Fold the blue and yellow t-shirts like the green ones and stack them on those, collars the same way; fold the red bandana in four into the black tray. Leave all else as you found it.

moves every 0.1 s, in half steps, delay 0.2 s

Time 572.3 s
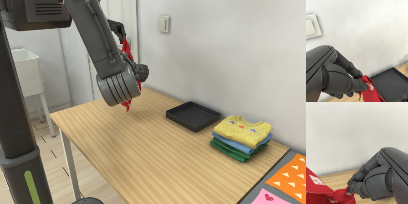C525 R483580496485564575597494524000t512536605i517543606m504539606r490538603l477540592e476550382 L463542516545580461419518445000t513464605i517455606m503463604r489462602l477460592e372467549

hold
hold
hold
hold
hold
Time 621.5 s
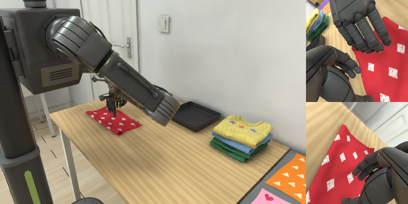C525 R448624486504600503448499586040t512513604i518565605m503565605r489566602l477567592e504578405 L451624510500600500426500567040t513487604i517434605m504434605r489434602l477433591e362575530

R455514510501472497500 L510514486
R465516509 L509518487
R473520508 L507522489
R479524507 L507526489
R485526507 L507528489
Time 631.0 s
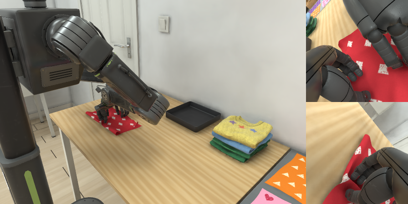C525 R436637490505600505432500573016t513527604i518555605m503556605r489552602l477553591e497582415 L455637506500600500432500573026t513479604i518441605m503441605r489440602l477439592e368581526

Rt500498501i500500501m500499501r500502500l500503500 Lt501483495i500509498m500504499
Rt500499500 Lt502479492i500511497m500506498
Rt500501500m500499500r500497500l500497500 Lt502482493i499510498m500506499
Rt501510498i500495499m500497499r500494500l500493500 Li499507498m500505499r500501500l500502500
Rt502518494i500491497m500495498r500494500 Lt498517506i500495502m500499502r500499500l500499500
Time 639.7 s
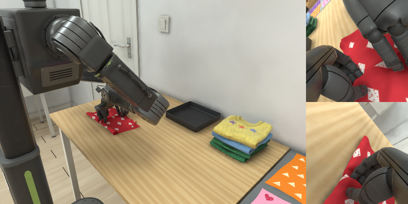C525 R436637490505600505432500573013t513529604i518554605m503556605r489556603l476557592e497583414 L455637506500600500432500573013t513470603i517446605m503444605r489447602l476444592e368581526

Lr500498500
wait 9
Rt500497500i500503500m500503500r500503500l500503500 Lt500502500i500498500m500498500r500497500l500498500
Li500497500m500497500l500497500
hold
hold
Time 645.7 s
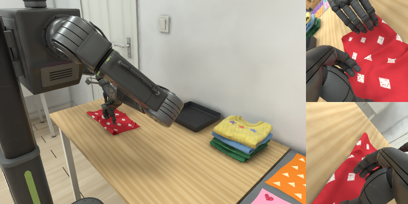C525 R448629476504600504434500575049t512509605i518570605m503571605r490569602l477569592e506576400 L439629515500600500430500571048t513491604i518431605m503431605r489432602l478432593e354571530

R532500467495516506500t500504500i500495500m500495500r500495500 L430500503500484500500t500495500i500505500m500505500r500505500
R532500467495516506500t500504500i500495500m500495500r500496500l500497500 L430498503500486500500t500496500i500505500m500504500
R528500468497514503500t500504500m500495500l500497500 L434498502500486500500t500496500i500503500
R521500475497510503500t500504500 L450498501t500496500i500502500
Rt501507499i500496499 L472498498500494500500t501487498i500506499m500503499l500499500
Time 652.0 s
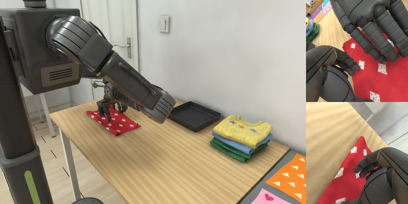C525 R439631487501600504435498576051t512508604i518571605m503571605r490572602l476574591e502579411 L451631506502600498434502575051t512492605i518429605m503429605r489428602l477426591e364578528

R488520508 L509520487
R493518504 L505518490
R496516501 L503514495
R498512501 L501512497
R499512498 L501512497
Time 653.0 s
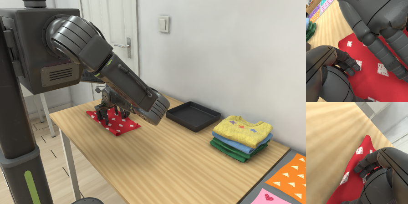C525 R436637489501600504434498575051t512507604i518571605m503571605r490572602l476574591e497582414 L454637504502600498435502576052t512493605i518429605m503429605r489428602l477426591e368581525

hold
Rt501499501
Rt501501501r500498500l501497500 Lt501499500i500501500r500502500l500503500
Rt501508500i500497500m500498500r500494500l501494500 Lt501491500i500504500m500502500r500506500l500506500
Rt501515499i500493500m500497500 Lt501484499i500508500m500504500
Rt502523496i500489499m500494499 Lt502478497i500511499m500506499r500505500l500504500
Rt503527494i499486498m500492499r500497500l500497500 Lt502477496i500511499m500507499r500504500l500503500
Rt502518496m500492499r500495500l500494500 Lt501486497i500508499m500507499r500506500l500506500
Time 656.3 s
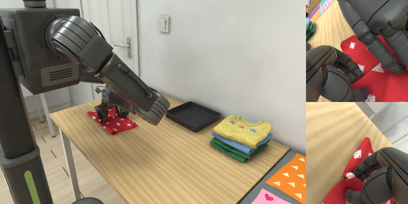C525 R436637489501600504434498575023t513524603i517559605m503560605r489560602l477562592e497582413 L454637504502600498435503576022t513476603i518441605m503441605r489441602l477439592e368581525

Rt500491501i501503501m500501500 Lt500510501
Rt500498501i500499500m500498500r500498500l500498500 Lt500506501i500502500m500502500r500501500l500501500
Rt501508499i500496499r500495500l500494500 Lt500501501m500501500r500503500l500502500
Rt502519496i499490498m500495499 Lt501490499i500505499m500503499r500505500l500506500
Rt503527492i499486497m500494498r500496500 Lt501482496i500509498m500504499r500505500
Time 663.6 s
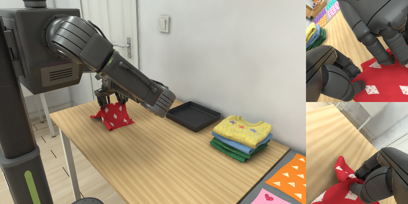C525 R438619490501600504434498576000t511538602i516549605m503548604r490544602l477544592e503577416 L456619505502600498435503576000t513463602i517450605m504452604r489456602l477454592e369576530

R509444501 L508444504e513466529
R509444503 L509444503e516464531
R508444504 L509444503e515462529
R508444504 L509444503e515460529
R507448502 L508446504e514464525
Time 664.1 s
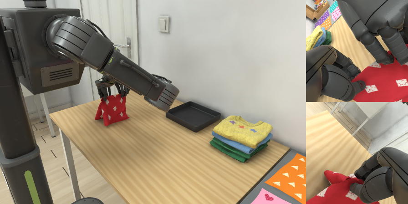C525 R439608491501600504435498576000t511538602i516549605m503548604r490544602l477544592e505572419 L458608506502600498435502576000t513463602i517450605m504452604r489456602l477454592e371571535

R507450502 L508450504e514462525
R507452502 L507452502e512462524
R505456503 L507456502e513466521
R505460503 L505460503
R504466501 L504466501
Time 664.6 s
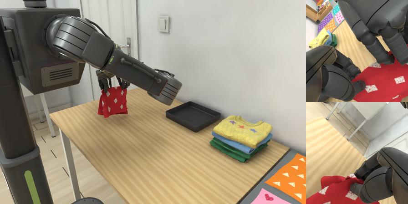C525 R441598492501600504434498576000t511538602i516549605m503548604r490544602l477544592e508568422 L460598507502600498435502576000t513463602i517450605m504452604r489456602l477454592e374564540

R504470501 L504470501
R502476499 L504476499e507484508
R502482499 L502482499e505478511
L502488499e504478511
R499492498
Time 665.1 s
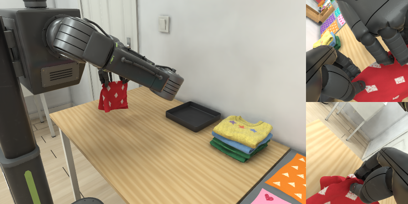C525 R442591493501600504434498575000t511538602i516549605m503548604r490544602l477544592e509565424 L461591508502600498435503576000t513463602i517450605m504452604r489456602l477454592e375560542

R499496498
hold
L499498498
hold
hold
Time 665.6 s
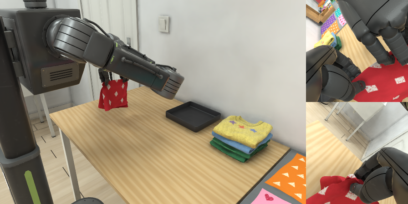C525 R442590493501600504434498575000t511538602i516549605m503548604r490544602l477544592e510564424 L461590508502600498435503576000t513463602i517450605m504452604r489456602l477454592e376557544

hold
hold
R499498496
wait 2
R500498500 L501498502
R504498505 L504498507
R507498515 L509498516502500499500
R512500524 L512498524
R517500535 L517498535503500497500
R522498543 L522500543
R526498551501500497500 L526500551505500496500
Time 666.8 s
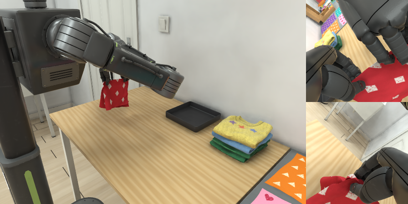C525 R443590494501600504434498576000t511538602i516549605m503548604r490544602l477544592e509563425 L462590510502600498435502576000t513463602i517450605m504452604r489456602l477454592e376557544

R528498556 L528498556
R530498562 L530498562506500498500e523482507
R530498564 L530498564505500496500e524474509
R533496565501502497500 L530498564507500496500e526474509
R532496563 L530498564
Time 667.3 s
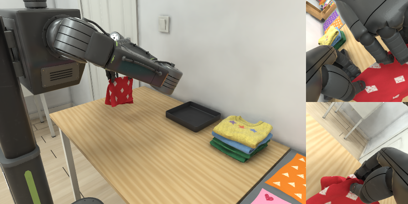C525 R449590505502600503434499575000t511538602i516549605m503548604r490544602l477544592e508561430 L467590521503600500435502576000t513463602i517450605m504452604r489456602l477454592e379556544

R529496560 L529498560505498496500
R527498554501500497500 L528498556506498498500
R525498547 L523496547505500496500l500501500
R520498538 L520496538e524486503
R515498527 L515498527504500499500e516484504
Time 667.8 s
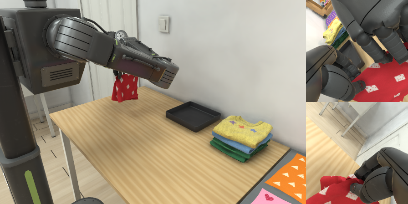C525 R454590517503600503435500576000t511538602i516549605m503548605r490544602l477544592e506558436 L473590532505600503435501576000t513463602i517450605m504452604r489456602l477454592e384552545

R510498518 L510498518e512482505
L505498511e507488502
R501498504 Le504494501
R500498500
hold
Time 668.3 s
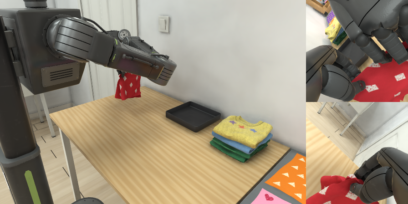C525 R458590524504600503434500576000t511538602i516549605m503548605r490544602l477544592e504557440 L476590539506600505435500576000t513463602i517450605m504452604r489456602l477455592e387550546

hold
hold
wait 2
B502496500
B508487500
B516476500
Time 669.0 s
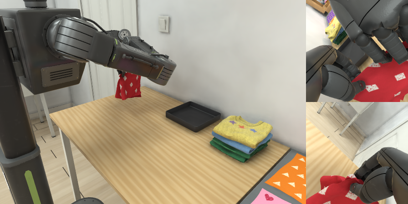C525 R458590524504600504435500576000t511538602i516549605m503548605r490544602l477544592e504557440 L476590540506600505435500576000t513463602i517450605m504452604r489456602l477455592e388549546

B523465499
B528456499
B531450499
L499498496 B532449500
B531451500
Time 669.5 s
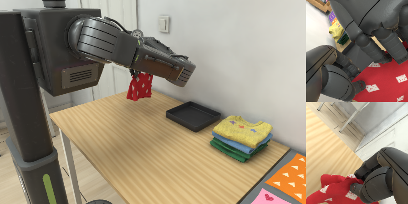C525 R478590519504600504435500576000t511538602i516549605m503548605r490544602l477544592e521557435 L497590534506600505435500576000t513463602i517450605m504452604r489456602l477455592e405549541

B528456499
B522464499
B516476500
B508488500
hold
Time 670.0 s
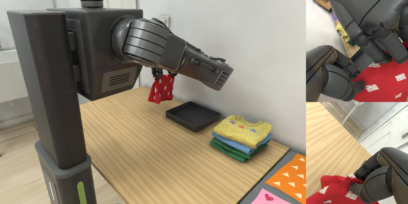C525 R504590512503600504435499576000t511538602i516549605m503548605r490544602l477544592e549557428 L522590527506600505435500576000t513463602i517450605m504452604r489456602l477455592e433549534

hold
hold
hold
hold
hold
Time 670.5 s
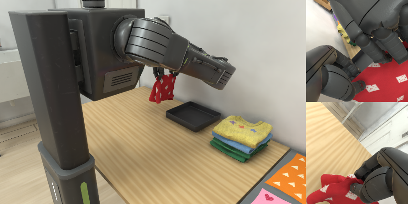C525 R506590511504600504435500576000t511538602i516549605m503548605r490544602l477544592e552557427 L524590527506600505435500576000t513463602i517450605m504452604r489456602l477455592e436549533

hold
hold
hold
hold
hold
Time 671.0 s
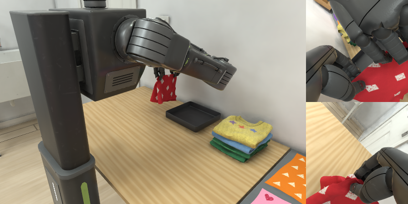C525 R506590511504600504435500576000t511538602i516549605m503548605r490544602l477544592e552557427 L525590527506600505435500576000t513463602i517450605m504452604r489456602l477455592e436549533

hold
hold
hold
hold
hold
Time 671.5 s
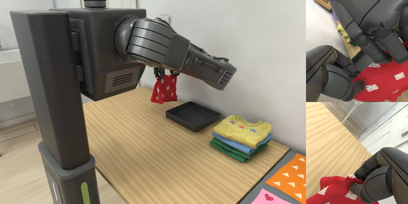C525 R506590511504600504435500576000t511538602i516549605m503548605r490544602l477544592e552557427 L525590527506600505435500576000t513463602i517450605m504452604r489456602l477455592e436549533

hold
hold
hold
hold
hold
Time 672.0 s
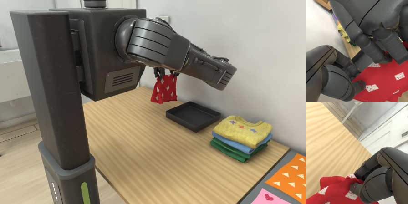C525 R506590511504600504435500576000t511538602i516549605m503548605r490544602l477544592e552557427 L525590527506600505435500576000t513463602i517450605m504452604r489456602l477455592e436549533

hold
hold
hold
hold
hold
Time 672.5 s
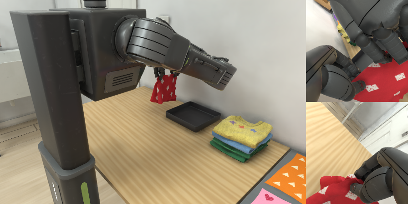C525 R506590511504600504435500576000t511538602i516549605m503548605r490544602l477544592e552557427 L525590527506600505435500576000t513463602i517450605m504452604r489456602l477455592e436549533

hold
hold
hold
hold
hold
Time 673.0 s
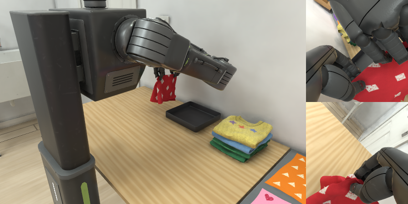C525 R506590511504600504435500576000t511538602i516549605m503548605r490544602l477544592e552557427 L525590527506600505435500576000t513463602i517450605m504452604r489456602l477455592e436549533

hold
hold
hold
hold
R499510496e500510500 L499508498e504512499
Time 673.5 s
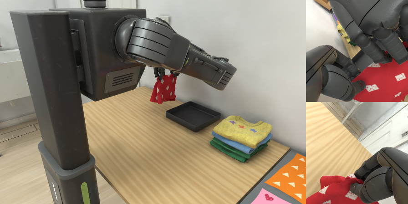C525 R506590511504600504435500576000t511538602i516549605m503548605r490544602l477544592e552557427 L525590527506600505435500576000t513463602i517450605m504452604r489456602l477455592e436549533

R499526496e500528500 L499526498e504528499
R499544498e498544501 L499544496e504544499
R501552497e498552501 L501552497e504552499
R499548498e501552502 L501548497e504552499
R499532496e501538502 L499534498
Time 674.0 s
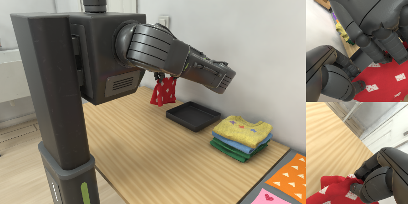C525 R506594511504600504435500576000t511538602i516549605m503548605r490544602l477544592e552560427 L525594527506600505435500576000t513463602i517450605m504452604r489456602l477455592e436553533

R499516496
hold
hold
hold
hold
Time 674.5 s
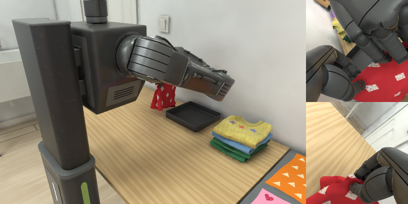C525 R506600511504600504435500576000t511538602i516549605m503548605r490544602l477544592e552567427 L525600527506600505435500576000t513463602i517450605m504452604r489456602l477455592e436559533

hold
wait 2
R507500502 L507500502
R513502509 L513502509502500499500
R519502513501500497500 L519502513501500497500
R520502517 L522502516503500497500
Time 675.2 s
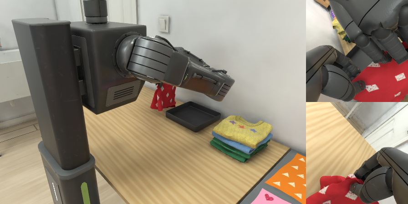C525 R507600512504600504435500576000t511538602i516549605m503548605r490544602l477544592e552567427 L525600527506600505435500576000t513463602i517450605m504452604r489456602l477455592e436560533

R520502517503500497500 L522502516
R520502517 L522504516503500497500
R522504516 L520504517
R522504516501500497500 L520504517503500497500
R521504514 L521504514
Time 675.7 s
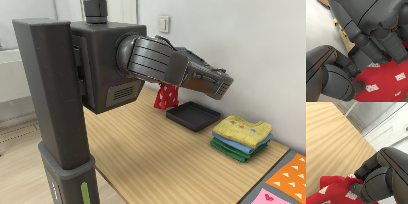C525 R511601515505600505435500576000t511538602i516549605m503548605r490544602l477544592e552566428 L529601531508600506435500576000t513463602i517450605m504452604r489456602l477455592e440560532

R521504508503500497500 L522504510503500497500
R521504500 L523504501
R522506491 L522506491
R522506483 L522506483
R522508476 L522508476
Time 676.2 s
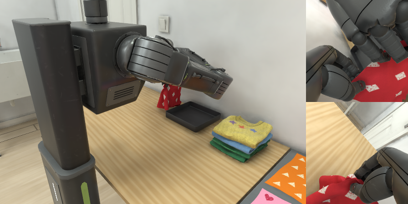C525 R516602518507600506435500576000t511538602i516549605m503548605r490544602l477544592e551566429 L534602533509599508435500576000t514463602i517450605m504452604r489456602l477455592e445560531

R521508473 L521508475
R523508472 L521508473
R521508473 L521510473
R521510473 L521510473
R519512473 L521510473
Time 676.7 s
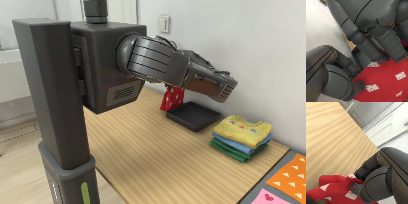C525 R520604514507600506435500576000t511538602i516549605m503548605r490544602l477544592e554567424 L538604529509599508435500576000t513463602i517450605m504452604r489456602l477455592e448561530

R521512473 L521510473
R521512473 L521512475
R521510473 L521512475
R519512473 L521512473
R520512475 L520512475
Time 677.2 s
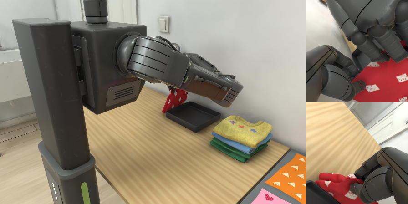C525 R524606509507600506435500576000t511538602i516549605m503548605r490544602l477544592e556569419 L542606524509599508435500576000t514463602i517450605m504452604r489456602l477455592e452562528

R520512475 L520512475e522500489
R520514475 L520514475
R519516473 L520516475
R519518473501500502500 L519518473503498501500
R519520473503500503500 L519520473
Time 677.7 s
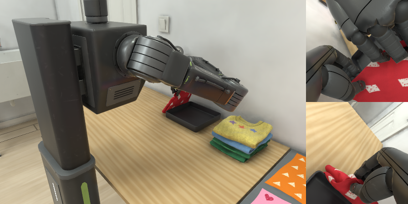C525 R528609505507600506435500576000t511538602i516549605m503548605r490544602l477544592e558570414 L546609520509599508435500576000t513463602i517450605m504452604r489456602l477455592e456563526

R520520475 L520520475505498503500
R520522475503500503500 L520522475
R520522475503500503500 L520522475505500503500
R519524473503500503500 L520522475503500503500
R518520476 L518520476503500503500
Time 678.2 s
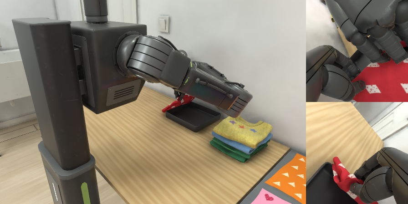C525 R532613500505600508435497576000t511538602i516549605m503548605r490544602l477544592e560572408 L550613515508599510435497576000t514463602i517450605m504452604r489456602l477455592e460564523

R513516481503500501500 L513514481
hold
hold
L499500498502500499500
hold
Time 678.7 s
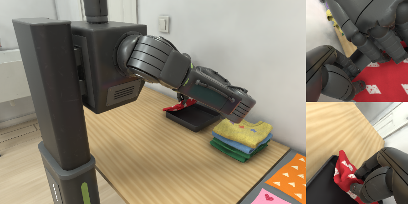C525 R535617496503600509435495576000t511538602i516549605m503548605r490544602l477544592e560574403 L553617511506599511435495576000t514463602i517450605m504452604r489456602l477455592e464566520

hold
hold
R504506492503500501500 L504506492
R509514487 L509514489503500501500
R514520483503500503500 L514520483503500503500
R517522480503500503500 L517522482503498503500
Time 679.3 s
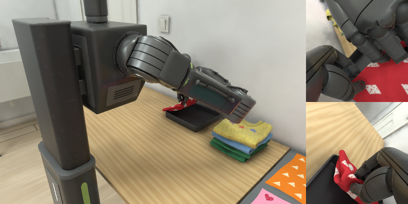C525 R535617496503599509435495576000t511538602i516549605m503548605r490544602l477544592e560574402 L553617511506599512435495576000t514463602i517450605m504452604r489456602l477455592e464566520

R517524480503500503500 L517524480503498503500
R517524480503500503500 L517524480505498503500
R517524480505500503500 L517524480505500503500
R516522483 L517522480505500503500
R515520481503500503500e503504482 L515520481
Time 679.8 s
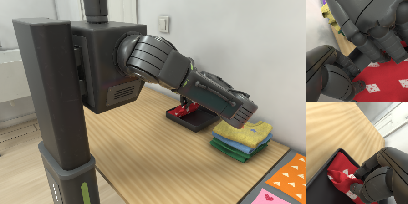C525 R538621493501599511435492575000t511538602i516549605m503548605r490544602l477544592e560576398 L556621508504599514434492575000t514463602i517450605m504452604r489456602l477455592e468567516

R515518481e503502482 L514518483503500501500
R513516481503498501500e503502482 L514516483503500501500
R513516481503498501500 L513516481503498501500
R513516481 L513514481503498501500
R513516481503500501500 L513514481503500501500
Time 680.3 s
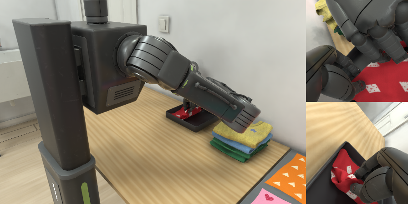C525 R542625489499599514435489575000t511538602i516549605m503548605r490544602l477544592e561577394 L560625505502599516435489575000t514463602i517450605m504452604r489456602l477455592e473568512

R512514484 L513514481503500501500
R512512484503500501500 L511514482503500501500
R512510484503500501500 L512512484
R512510484 L510510484503500501500
R510510484 L510508486
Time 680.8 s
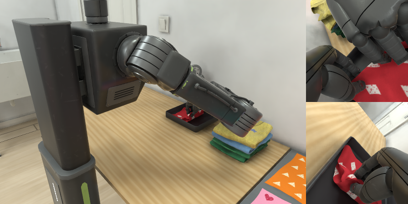C525 R544629486498599515435487575000t511538602i516549605m503548605r490544602l477544592e560578390 L563629501501598517435487575000t514463602i517450605m504452604r489456602l477455592e477568508

R510510484 L510508486
R509508487 L509506487
R509506487 L509506487
R509506487 L509506487e517492482
R509506487 L509506487e517490482
